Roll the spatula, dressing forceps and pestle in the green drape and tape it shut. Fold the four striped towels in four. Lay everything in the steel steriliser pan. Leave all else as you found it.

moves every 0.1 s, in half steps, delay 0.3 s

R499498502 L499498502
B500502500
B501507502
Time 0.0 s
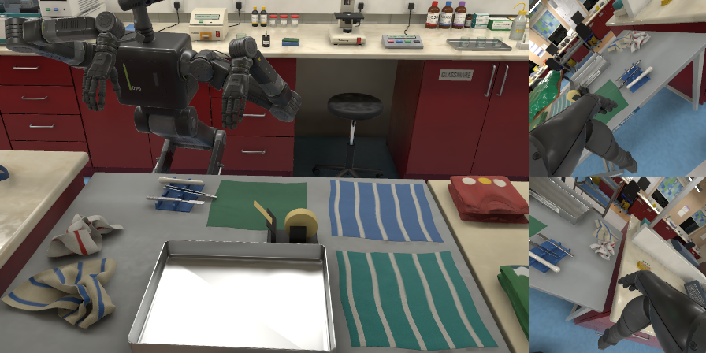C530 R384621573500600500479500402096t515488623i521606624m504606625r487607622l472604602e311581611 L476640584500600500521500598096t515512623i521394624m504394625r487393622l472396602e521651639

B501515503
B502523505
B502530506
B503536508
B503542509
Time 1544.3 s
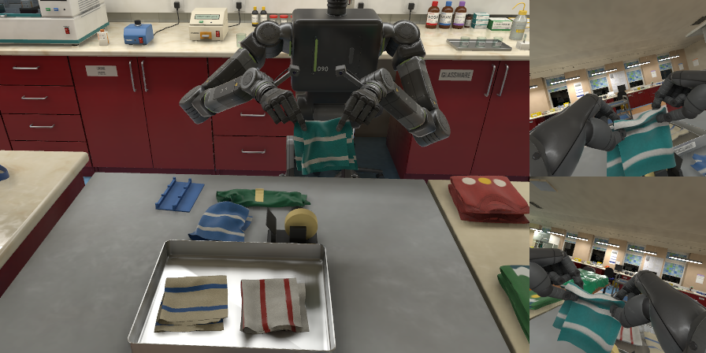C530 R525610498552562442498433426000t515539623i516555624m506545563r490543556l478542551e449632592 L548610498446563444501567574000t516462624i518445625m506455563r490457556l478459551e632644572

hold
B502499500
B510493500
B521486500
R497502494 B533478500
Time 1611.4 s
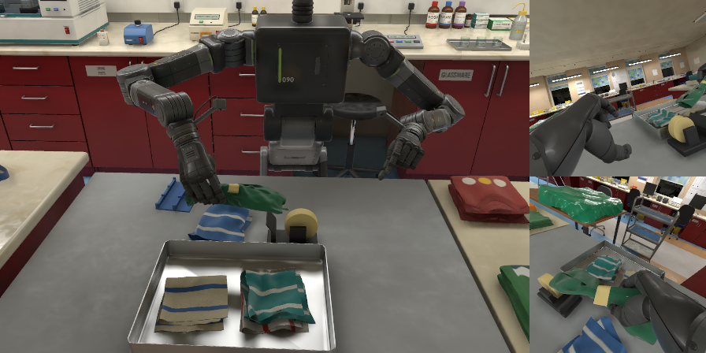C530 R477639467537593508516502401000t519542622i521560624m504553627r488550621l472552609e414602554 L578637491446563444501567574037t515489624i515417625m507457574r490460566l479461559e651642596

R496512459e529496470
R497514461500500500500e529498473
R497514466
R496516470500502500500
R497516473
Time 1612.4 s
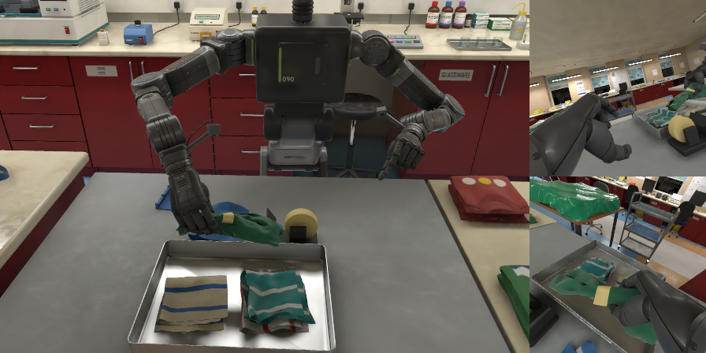C530 R475647448537593508514503401000t519542622i521560624m504553627r488550621l472552609e427604542 L578637491446563444501567574037t515489624i515417625m507457574r490460566l479461559e651641597

R500528496
R500522500
R500514500
R499506502500500500500
R499500502
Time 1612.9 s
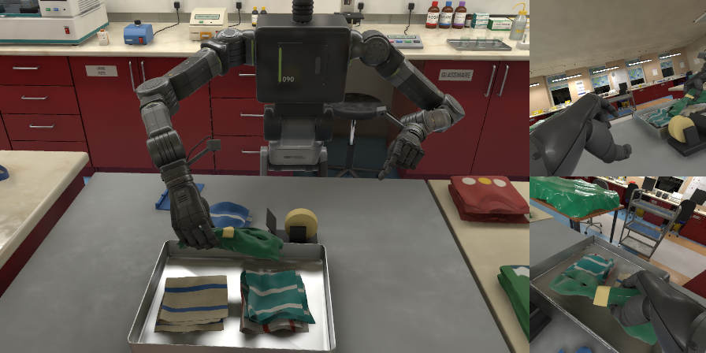C530 R475654446537593508514503401000t519542622i521560624m504553627r488550621l472552609e430608541 L578637491446563444501567574037t515489624i515417625m507457574r490460566l479461559e651641597

hold
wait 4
R501494503
hold
hold
hold
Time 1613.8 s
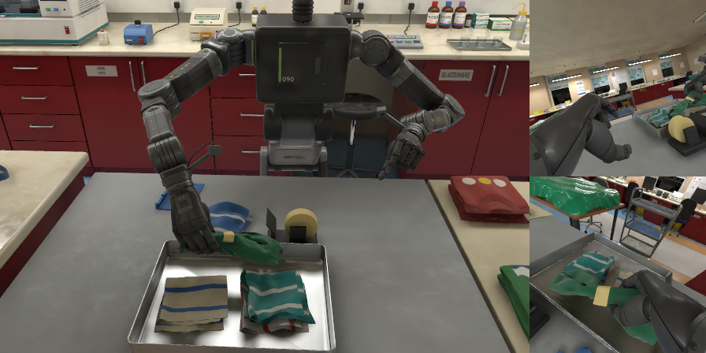C530 R475657446537593509514504401000t519542622i521560624m504553627r488550621l472552609e431609541 L578637491446563444501567574037t515489624i515417625m507457574r490460566l479461559e651641597

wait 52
R499498502
R499500502
R499504502
R501508503
R501510503
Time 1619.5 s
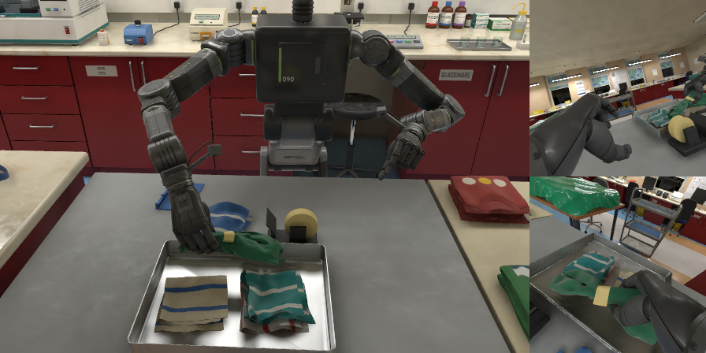C530 R475657446537593509514504401000t519542622i521560624m504553627r488550621l472552609e431609541 L578637491446563444501567574037t515489624i515417625m507457574r490460566l479461559e651641597

R501510503502500501500
R501508503
R501508503
R501510503
R499510502499500502500
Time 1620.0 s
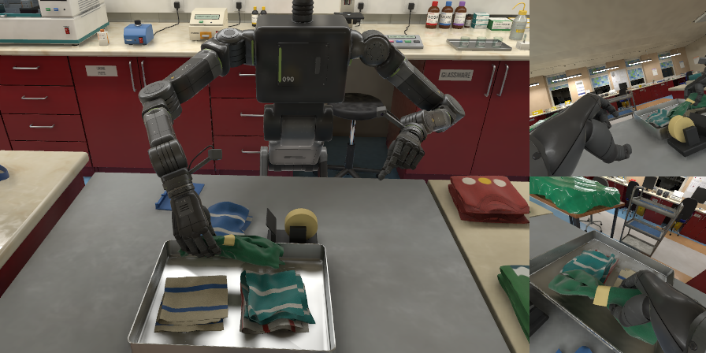C530 R475660446536593509514504401000t519542622i521560624m504553627r488550621l472552609e431610541 L578637491446563444501567574037t515489624i515417625m507457574r490460566l479461559e651641597

R499508502
R501508503
R501510503
R501510503502500501500
R501510503
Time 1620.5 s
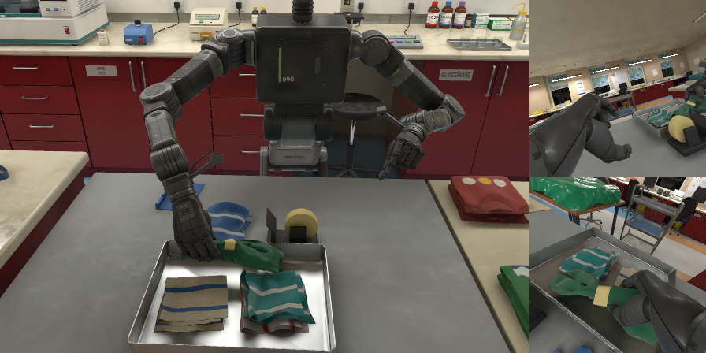C530 R475662446535593509514504401000t519542622i521560624m504553627r488550621l472552609e432611541 L578637491446563444501567574037t515489624i515417625m507457574r490460566l479461559e651641597

R501510503
R501510503499500502500
R499508502
R501508503499498502500
R501508503499500502500
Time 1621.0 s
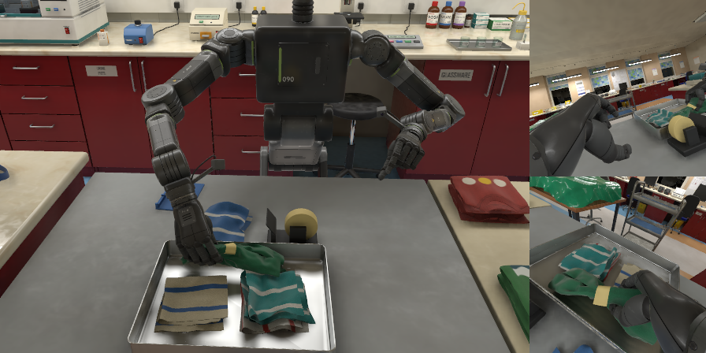C530 R475666446535593510514506401000t519542622i521560624m504553627r488550621l472552609e433613540 L578637491446563444501567574037t515489624i515417625m507457574r490460566l479461559e651641597

R501508503500500504500
R499510502
R501510503
R501510503499500502500
R501508503
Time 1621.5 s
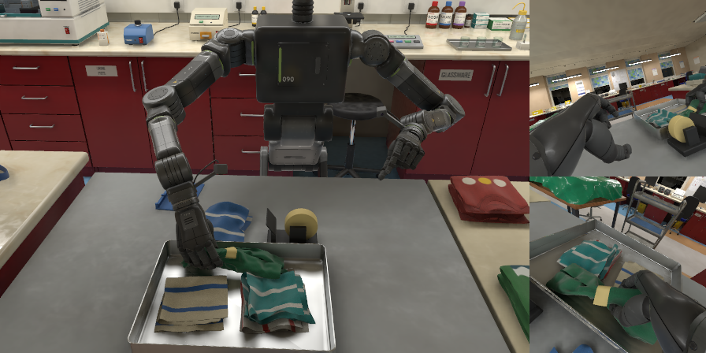C530 R475669447532594510514505401000t519542622i521560624m504553627r488550621l472552609e433614540 L578637491446563444501567574037t515489624i515417625m507457574r490460566l479461559e651641597

R501506503498500503500
R499506502r500499500
R499506502
R499498502
hold
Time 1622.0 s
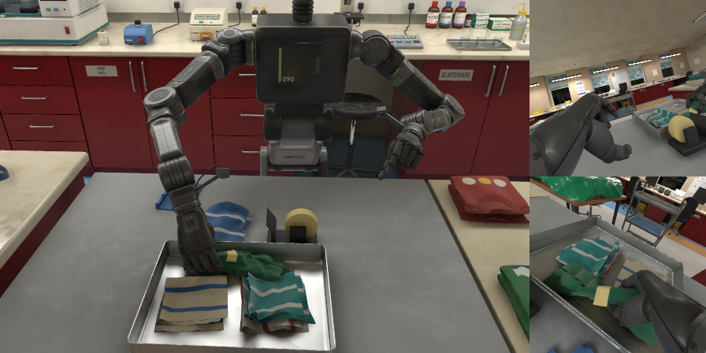C530 R476671447530595509514505401000t518542623i521560624m504553627r488550621l472552609e434615540 L578637491446563444501567574037t515489624i515417625m507457574r490460566l479461559e651641597

Rm500490495
hold
R499498502
Rt499511496
Ri499494498
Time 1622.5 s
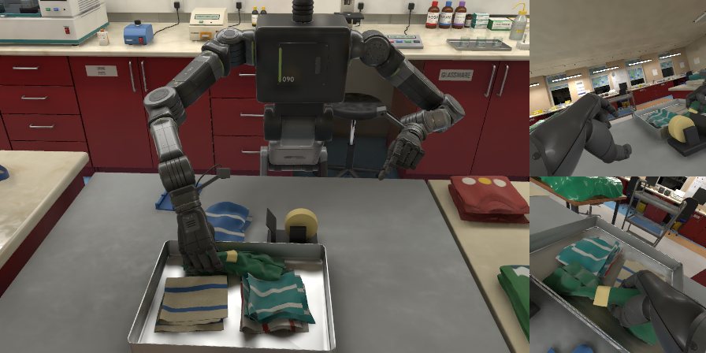C530 R476671446530595509514505401000t518542623i521560624m503552627r488550621l472552609e434615540 L578637491446563444501567574037t515489624i515417625m507457574r490460566l479461559e651641597

hold
hold
hold
hold
hold
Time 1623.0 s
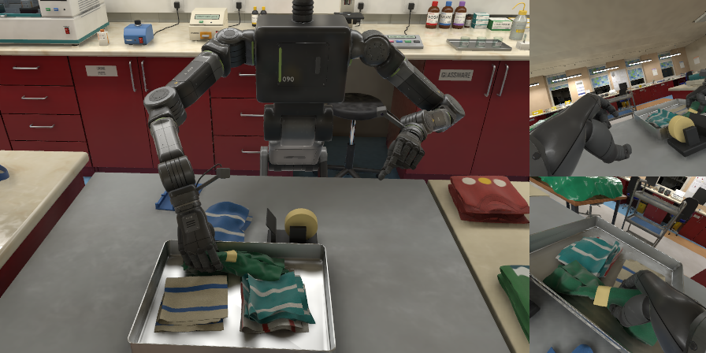C530 R475671446530595509514505401000t518542623i520560624m502551627r488550621l472552609e434615540 L578637491446563444501567574037t515489624i515417625m507457574r490460566l479461559e651641597

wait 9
R500498500501500503500t499509497i500495499m502493497r500501501l500501500
Rt498500499i500499500m501502498r500507501l499507501
R503498499500502504500t497495501i500499501m501507500r500508500l500508500
R500498500500502504500t497488502i500505501m500513499r500508499l500510500
Rt498492502i501501501m501508499r500506500l501505500
R500496500498500503500t499488501i501506500m501508499r500509500l500508500
R501496498500502504500t499495500i500501500m500501500r500504500l500503500
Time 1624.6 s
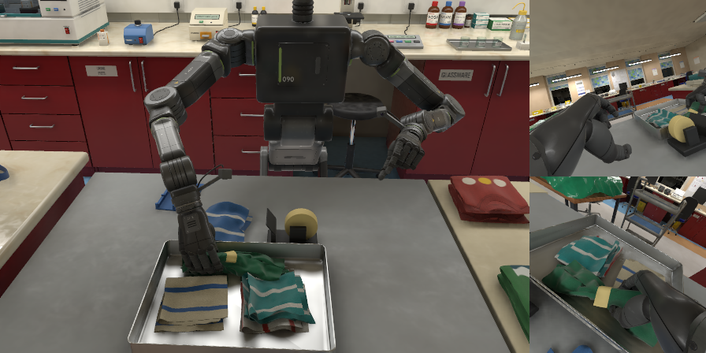C530 R476671446528596509513506401005t516538623i521560625m504556626r488556622l472559609e435614540 L578637491446563444501567574037t515489624i515417625m507457574r490460566l479461559e651641597

R501494498500502504500t500493499i500506499m500505500r500507500l500507500
Rt500501500i500501500m500501500r500502500l500503500
R500496500499500502500t501497500i500506500m500507500r500507500l500507500
R499496502499500502500t501499500i500503500m500503500r500503500l500503500
R500496500498502503500t501493500i500507500m500508500r500508500l500508500
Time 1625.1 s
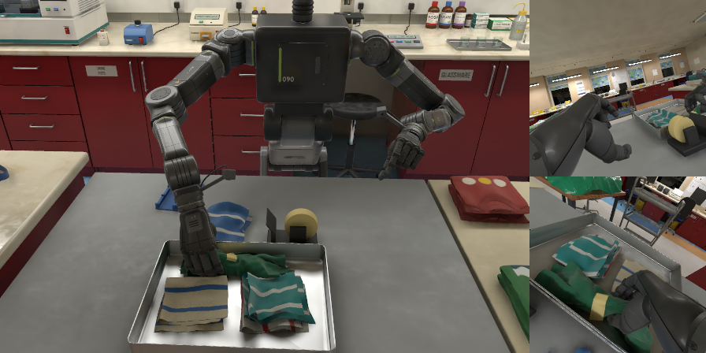C530 R476671446525596509512506401027t514525624i521567625m504566625r488566621l472568609e435613539 L578637491446563444501567574037t515489624i515417625m507457574r490460566l479461559e651641597

R500496500t500499500i500501500m500501500r500501500l500501500
R500496500501502503500t500495500i500505500m500506500r500506500l500505500
R500496500501500503500t500491500i500509500m500509500r500509500l500509500
hold
R499496502
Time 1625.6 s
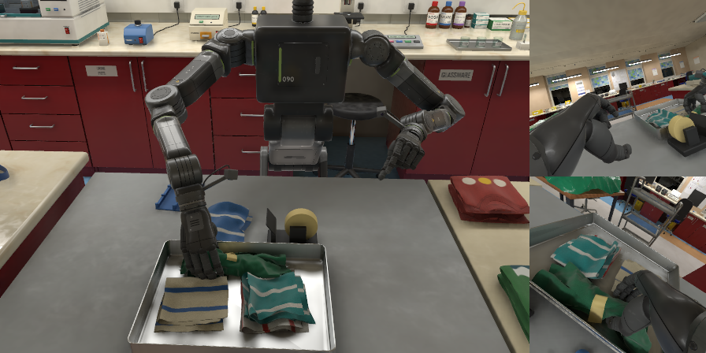C530 R476671445523597508511505401037t515521625i521572626m504573625r488573622l472575609e435613539 L578637491446563444501567574037t515489624i515417625m507457574r490460566l479461559e651641597

hold
hold
R499498502
hold
hold
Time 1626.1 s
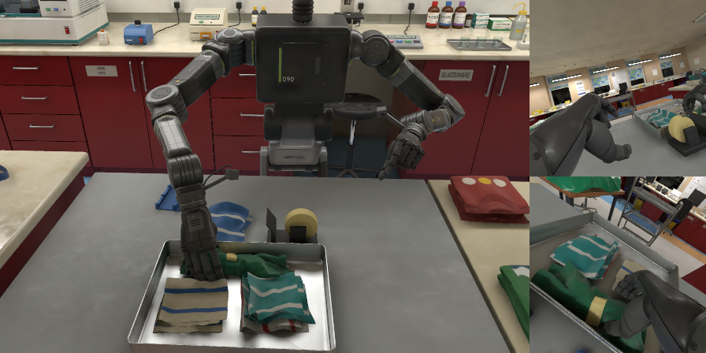C530 R476670445522597508511506401055t515512625i521581626m504582625r488582622l472584610e436612539 L578637491446563444501567574037t515489624i515417625m507457574r490460566l479461559e651641597

hold
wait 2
R499492502i500501500r500501500
R500488500t500499500m500501500l500501500
R500482500i500501500r500501500
R500478500t500498500i500502500m500502500r500502500l500502500
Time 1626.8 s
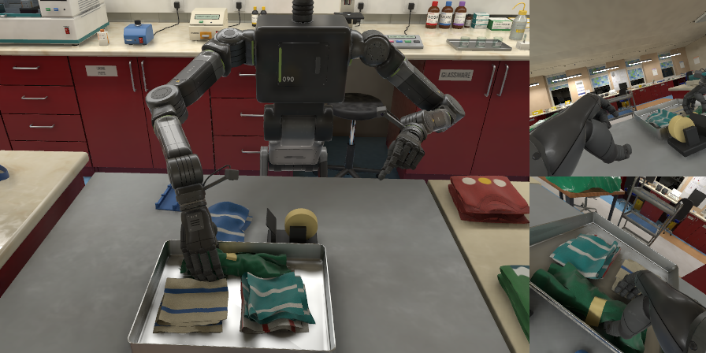C530 R476670445522597508511506401055t515512625i521582626m504582625r488582622l472584610e436613539 L578637491446563444501567574037t515489624i515417625m507457574r490460566l479461559e651641597

R497472501497502501500m500502500r500502500
R497470501t500498500i500503500m500503500r500503500l500502500
R498472503t500498500
R499474502497500501500t500497500i500503500m500503500r500503500l500502500
R499476502
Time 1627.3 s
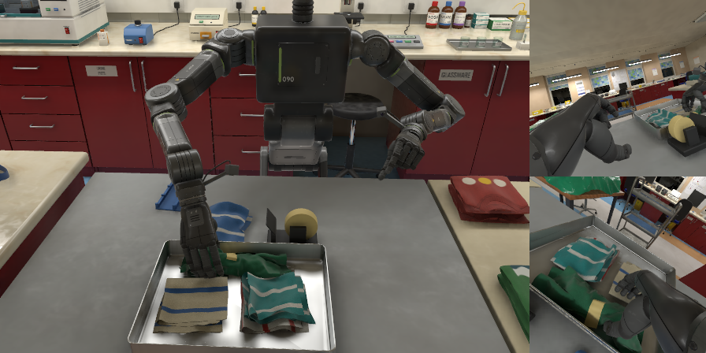C530 R476667444522597508511505401059t515510625i521584626m504584625r487584622l472587610e435611538 L578637491446563444501567574037t515489624i515417625m507457574r490460566l479461559e651641597

R499476502497502501500t500497500i500502500m500502500r500502500l500502499
R498476503497502501500
R498474503496502502500t500498500i500502500m500502500r500502500l500503499
R500474504495500501500
R500472504496502500500
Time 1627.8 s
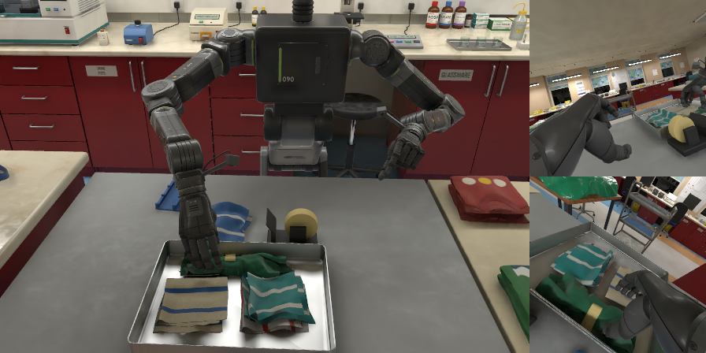C530 R476661444521598505510503401066t515506625i521587626m504587625r487588622l472589609e433609539 L578637491446563444501567574037t515489624i515417625m507457574r490460566l479461559e651641597

R499470506494502499500
R499468506493502500500
R499470509493502500500e481482510
R499468509491502499500e481484510
R497468510492502498500
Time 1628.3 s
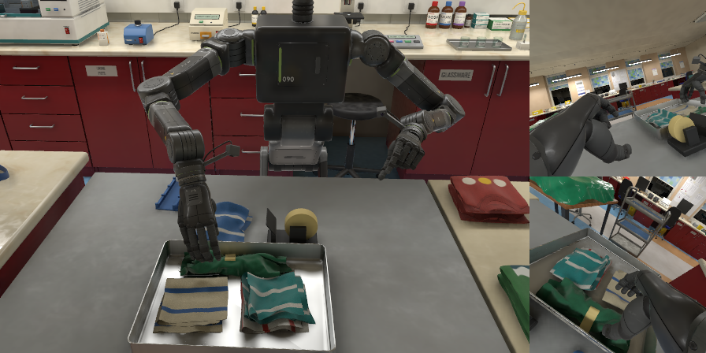C530 R475655445521598501508500400069t515505625i521589626m504589625r487590622l472591609e430607540 L578637491446563444501567574037t515489624i515417625m507457574r490460566l479461559e651641597

R499466509492502498500t500499500i500501500m500501500r500501500l500501500
R497470510494502499500
R499474509496502500500
R499480506496502500500
R500484504
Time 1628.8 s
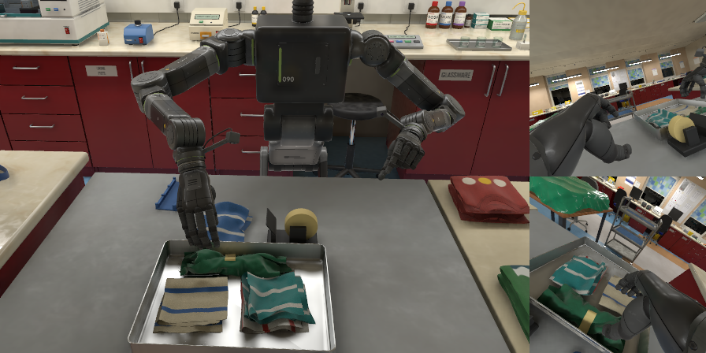C530 R475647446521598494506493400070t515505625i521589626m504589625r487590622l472591608e426604543 L578637491446563444501567574037t515489624i515417625m507457574r490460566l479461559e651642596

R500490504
hold
hold
hold
R499498509499500502500t500499500
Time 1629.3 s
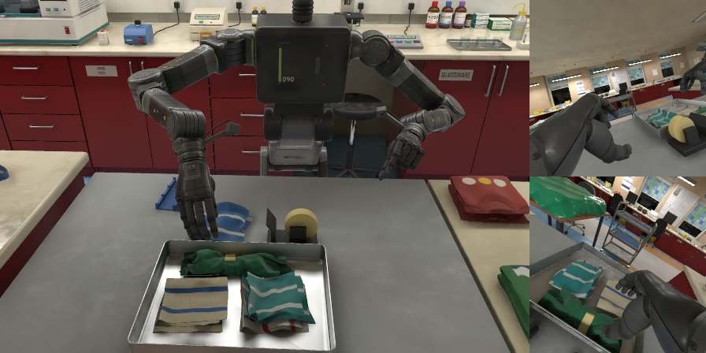C530 R475643447521597491505490401071t515504625i522590626m504590625r487590622l472592608e424602544 L578637491446563444501567574037t515489624i515417625m507457574r490460566l479461559e651642596

R500498516501500503500t500498500i499501500m500501500r500501500l500501500
R500498528501502505500
R500498537501502505500t500498500i500503500m500503500r500503500l500502499
R501500547502502508500i500502500m500502500r500502500
R501502554502504508500t500498500i500503500m500503500r500503500l500503499
R502504557504504509500
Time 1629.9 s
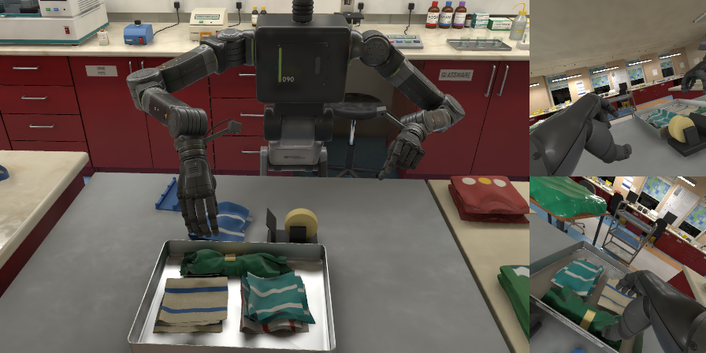C530 R475643450520598491505490401073t515503625i521590626m504591625r487591622l472592608e422602546 L578637491446563444501567574037t515489624i515417625m507457574r490460566l479461559e651642596

R502504557504504509500t500497500i500503500m500503500r500503500l500504498
R503506555504502509500e484490516
R502508552504502509500t500497500i500502500m500503500r500503500l500503499
R504512553507502508500l499504498
R504520553507504508500t500497500i500503500m500503500r500503500l499505498
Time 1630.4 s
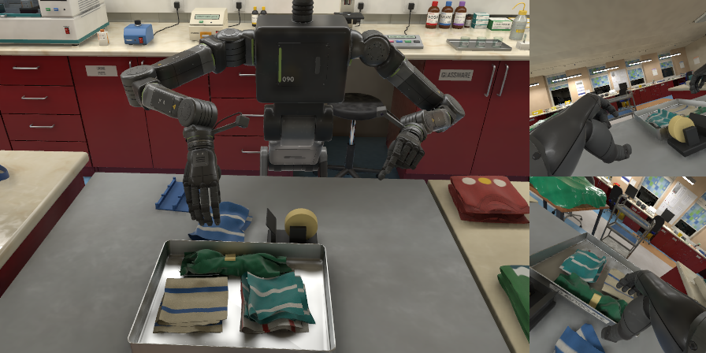C530 R475644462512599492502492400080t515500625i521594626m504594625r487595622l473595607e417602551 L578637491446563444501567574037t515489624i515417625m507457574r490460566l479461559e651642596

R503524550507504508500i500502500
R504528546505502507500t500498500i500502500m500502500r500502500l499504498
R504526541505502507500
R504524537506502506500t501499500i500501500m500501500r500501500l500502499
R503518527504502505500
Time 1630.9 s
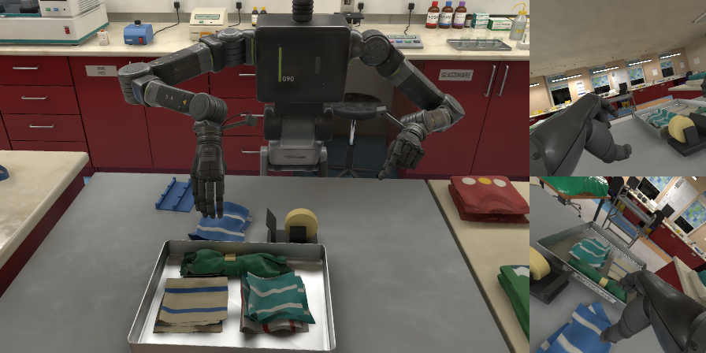C530 R476648475505600496500496400089t515495625i521599626m504598625r487599622l472597606e414602554 L578637491446563444501567574037t515489624i515417625m507457574r490460566l479461559e651641597

R502514520
hold
hold
hold
hold
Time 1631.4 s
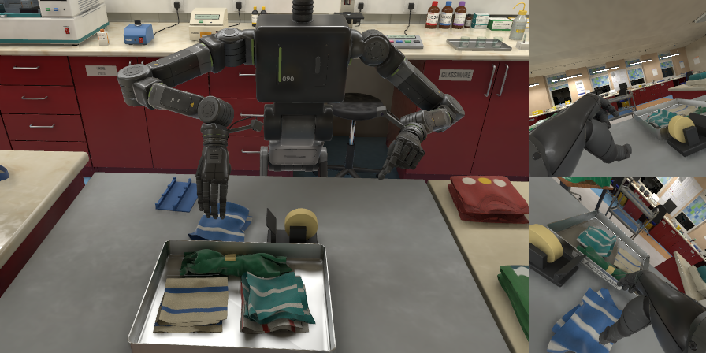C530 R476654483500600499499499400091t515494625i521600626m504600625r487600622l472599605e413603556 L578637491446563444501567574037t515489624i515417625m507457574r490460566l479461559e651641597

hold
R500500500
hold
R500500500
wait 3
Rt500499499i499502499m500486498r500492500l500499500
Rt500497499i497504499m501459484r501465493l502480505
Rt500495499i495505499m502449461r502445471l506451495
Rt500495499m502464455r502455452l506443468
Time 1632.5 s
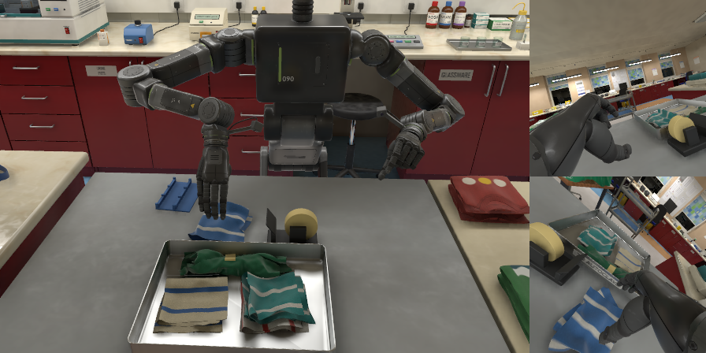C530 R476654483500600500499500400091t515493625i521600626m504600625r487600622l472600605e413604556 L578637491446563444501567574037t515489624i515417625m507457574r490460566l479461559e651641597

Ri497501499m502486468r502478456l503465452
Rr501496475l501490466
Rm500499496l500501485
Rl501500497
Rt500501500i500503499r500500499l501500498
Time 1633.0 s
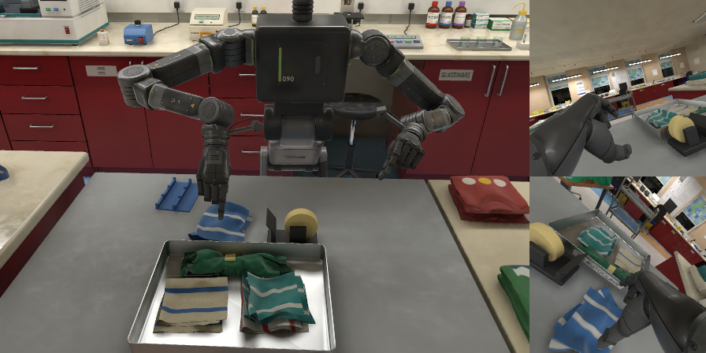C530 R476654483500600500499500400070t515488623i515603625m506544577r490540572l478537569e413604556 L578637491446563444501567574037t515489624i515417625m507457574r490460566l479461559e651641597

R501498503l501500498
R499500506t500504501i500499500l500501498
R499502509
R498504511t500508501i500496500l500501499
R498506511502500501500i500499499
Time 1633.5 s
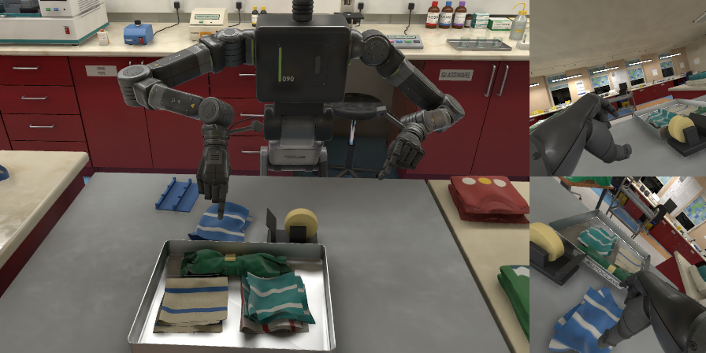C530 R476654483500600500499500400069t515489623i515602625m506543575r490540567l479538561e413604556 L578637491446563444501567574037t515489624i515417625m507457574r490460566l479461559e651641597

R497512512t500506500i500496499
R499516513t499505500i500497498
R501518514t499505500i500496498
R501520514t500505500i500499499
R499526513t500509500i500495500
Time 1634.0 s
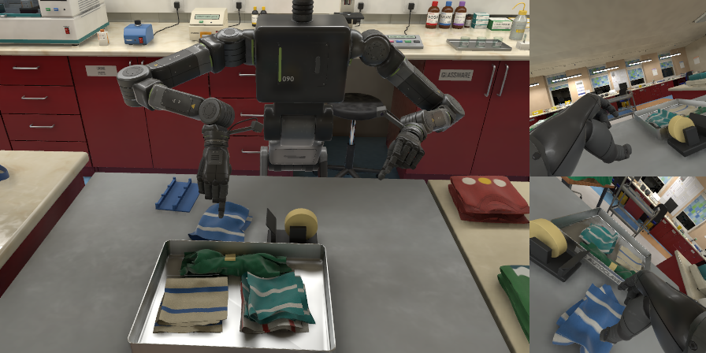C530 R476656486500600500499500400056t516498624i515593627m506543575r490540566l479539560e412604557 L578637491446563444501567574037t515489624i515417625m507457574r490460566l479461559e651641597

R499530513t500510500i500494500e498506503
R500534512t500511500i500490500
R501538510t500502500i500497500r500500499
R499540509t500506500i500492500m500500498r500500498l500500498
R500536507t500502500i500496500m500500499r500499500l501500500
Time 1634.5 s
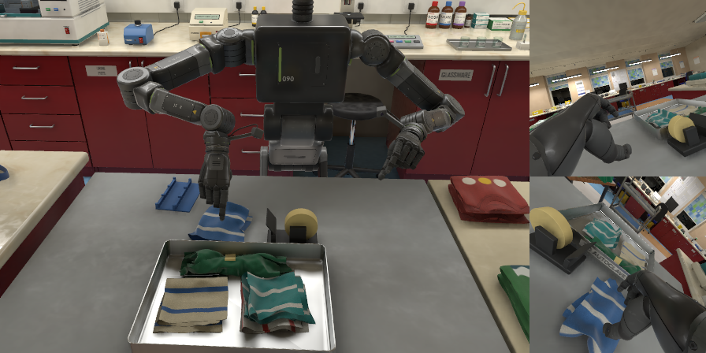C530 R476662489500600500499500400041t515509624i515586625m506543575r490540566l479539560e411606559 L578637491446563444501567574037t515489624i515417625m507457574r490460566l479461559e651641597

R500524504t500503500i500495500r500500501
Rm500500501r500500501l500500501
Rt501507499i501492499m500500499r500500499l500500499
Rt501514498i501485498m500500497r500500497l500500497
Rt501515497i501485497
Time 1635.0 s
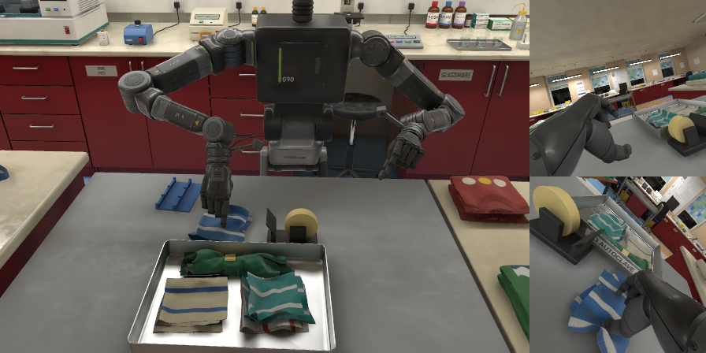C530 R476671491500600500499500400029t515516624i515576625m506543574r490540566l479539559e411610559 L578637491446563444501567574037t515489624i515417625m507457574r490460566l479461559e651642596

Rt500508499i500492499m500500497r500500497l501500497
R499500502i500498500m500500497r500500497
R499506502500502500500t499498501i499502501m500500497r500500497l501501498
R501514503m500500497r500501497l500501498
R502520501i499502501m500501499r500501499
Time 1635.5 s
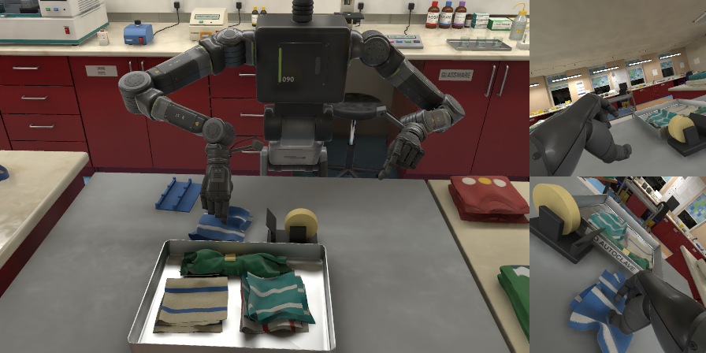C530 R476671491500600500499500400007t516530622i516561623m506543570r490540563l479539556e411610559 L578637491446563444501567574037t515489624i515417625m507457574r490460566l479461559e651642596

R500518500t500498501m500501501l500500501
R500512500i500501501m500500502r500500502
R499506502m500500503l500499502
Rm500500503r500500502l500499502
R499504502r500500502
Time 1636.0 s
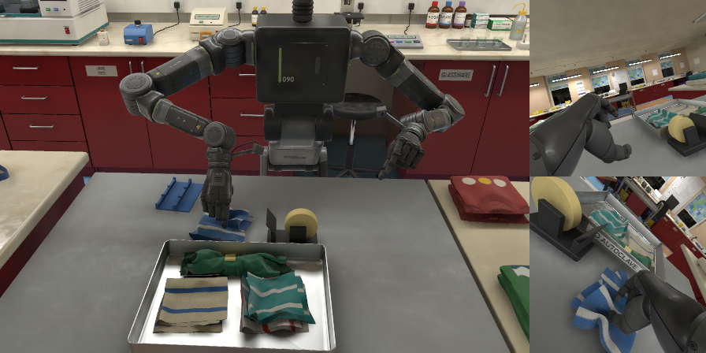C530 R476674491500600500498500400009t515529623i516562624m506544567r490541560l479540554e412612559 L578637491446563444501567574037t515489624i515417625m507457574r490460566l479461559e651642596

Rm500500502l500500502
Rr500500502
Rm500500502
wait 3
R499504506
R499504513
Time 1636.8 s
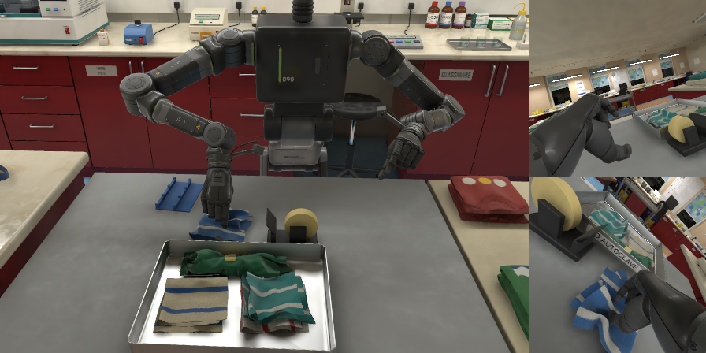C530 R476674491500600500498500400009t515529624i516562625m506544573r490540564l478539558e412612559 L578637491446563444501567574037t515489624i515417625m507457574r490460566l479461559e651642596

R501504522500498500500
R505506528l501500501
R508506535501498498500
R508504539503498499500
R509504540
R512506539502498501500
